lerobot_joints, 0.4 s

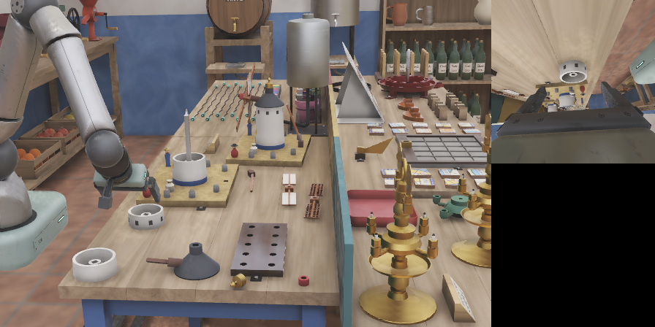R joints -4 19 -33 132 52 69 26, 374 -4 108, 2 69 -73, -100 3 0, 108. Torso joints 452. Base. Camera 795 -1416 647, -10 95 -31, 99 10 -3
{"j1.pos": -4.1, "j2.pos": 19.0, "j3.pos": -33.0, "j4.pos": 131.9, "j5.pos": 52.4, "j6.pos": 69.1, "j7.pos": 26.2, "grip.pos": 98, "t1.pos": 452.2, "forward.pos": 0.0, "left.pos": 0.0, "turn_left.pos": 0.0}

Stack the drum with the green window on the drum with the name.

{"j1.pos": 6.6, "j2.pos": 26.8, "j3.pos": -38.0, "j4.pos": 125.2, "j5.pos": 45.9, "j6.pos": 77.2, "j7.pos": 15.3, "grip.pos": 98, "t1.pos": 451.3, "forward.pos": -0.1, "left.pos": 0.0, "turn_left.pos": 0.0}
